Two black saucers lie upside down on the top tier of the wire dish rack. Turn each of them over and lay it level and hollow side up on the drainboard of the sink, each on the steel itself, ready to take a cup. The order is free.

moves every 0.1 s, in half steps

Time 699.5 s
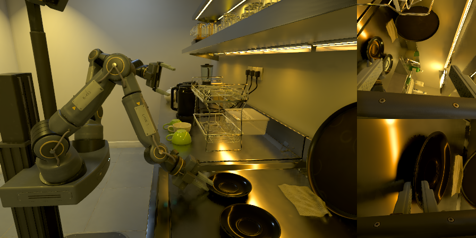C516 R526620426580559509559419507015e448517444 L491535502579527445522404484110e382509581

R471466496
R461452495
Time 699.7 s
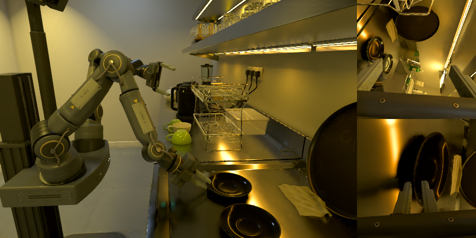C516 R524617425580559509559419507015e445514443 L491535502579527445522404484110e382509581

R469448494
R479456497
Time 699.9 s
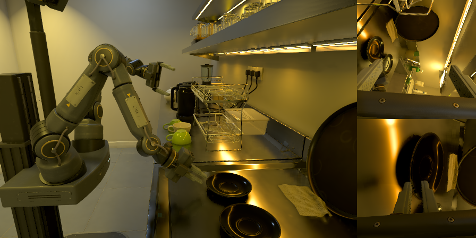C516 R520612425580559509559419507015e439509441 L491535502579527445522404484110e382509581

R492472497
R496490499
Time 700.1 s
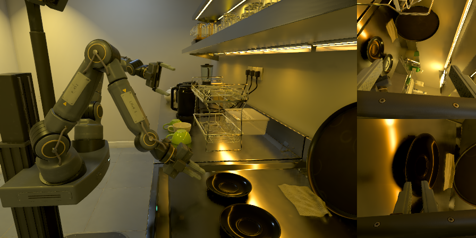C516 R519608425580559509559420507015e436507439 L491535502579527445522404484110e382509581

hold
hold
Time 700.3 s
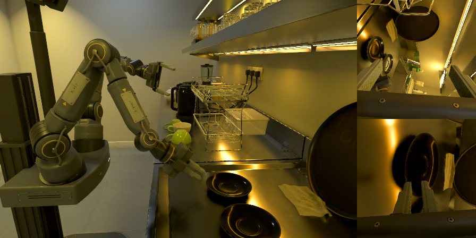C516 R519608425580559509559420507015e436507439 L491535502579527445522404484110e382509581

R492486499500500500540
R482470498500500500540
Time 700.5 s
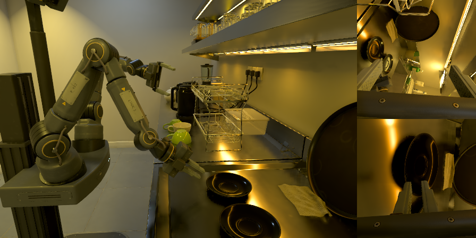C516 R519607425580560509559420507015e435506439 L491535502579527445522404484110e382509581

R467446498500500500540
R457426498500500500540
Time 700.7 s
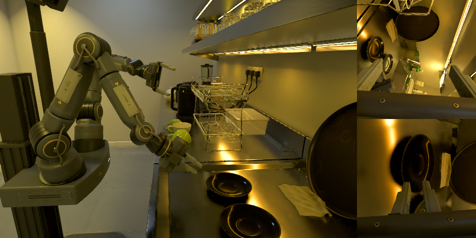C516 R515601425580560509559420507026e430502436 L491535502579527445522404484110e382509581

R451414497500500500540
R451418497500500500540
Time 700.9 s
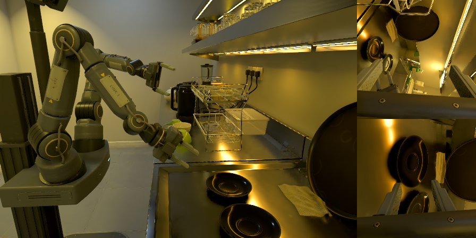C516 R510591424580559509559420507055e418496430 L491535502579527445522404484110e382509581

R463438497500500500540
R477462497500500500540
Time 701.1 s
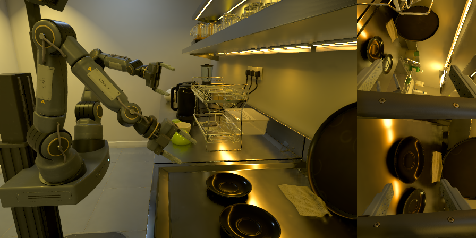C516 R506586424580559509559420507084e408493423 L491535502579527445522404484110e382509581

R488482500500500500533
hold
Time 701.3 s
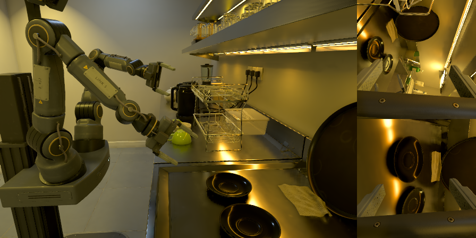C516 R505584424580560509559420507110e405493421 L491535502579527445522404484110e382509581

R498498500
hold
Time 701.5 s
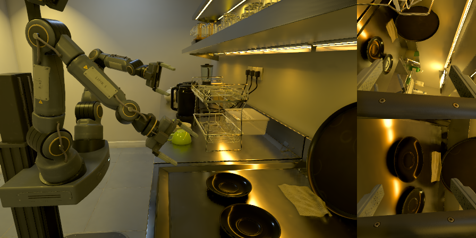C516 R506584424580560509559420507110e405493421 L491535502579527445522404484110e382509581

hold
hold
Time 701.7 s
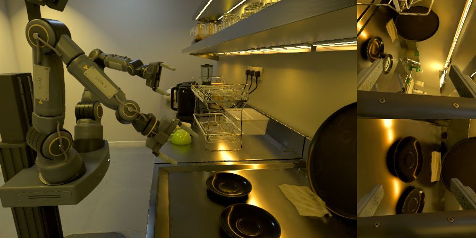C516 R506584424580560509559420507110e405493421 L491535502579527445522404484110e382509581

hold
hold
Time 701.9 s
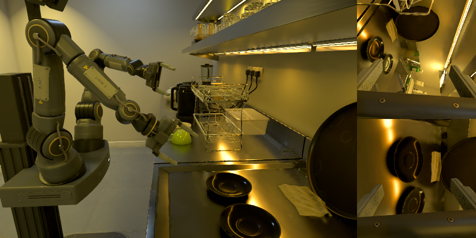C516 R506584424580560509559420507110e405493421 L491535502579527445522404484110e382509581

hold
hold
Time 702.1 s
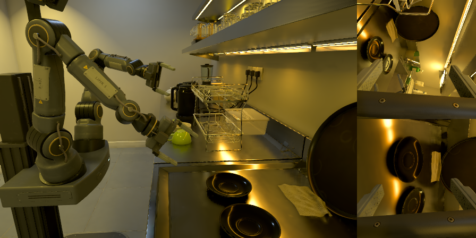C516 R506584424580560509559420507110e405493421 L491535502579527445522404484110e382509581

done
